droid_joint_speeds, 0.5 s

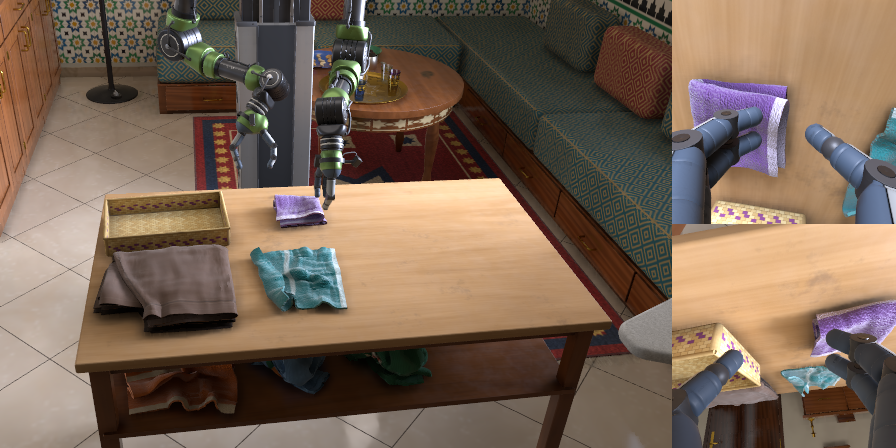R joints -50 -22 108 -48 -101 -26, 358 -113 105, 58 0 -82, 6 100 4, 69, tips 0 -44 146, 12 43 147, -12 43 147. L joints -20 10 81 -10 -58 -154, 548 53 89, -11 -9 -99, 99 3 -11, 36, tips 0 27 146, 12 -26 146, -12 -26 147. Torso joints 744. Base. Camera 2204 -292 1036, -83 19 -52, 19 98 5

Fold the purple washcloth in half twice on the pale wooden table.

[-0.57, -0.08, -0.04, 0.41, -0.19, 1.30, 0.45, 0.000, 0.000, 0.000, 0.000, 0.000, 0.000, 0.000, 0.000, 0.000, -0.07, -0.05, 0.05, -0.07, 0.00, 0.09, 0.72, 0.000, 0.000, 0.000, 0.000, 0.000, 0.000, 0.000, 0.000, 0.000, 0.000, 0.000, 0.000, 0.000]
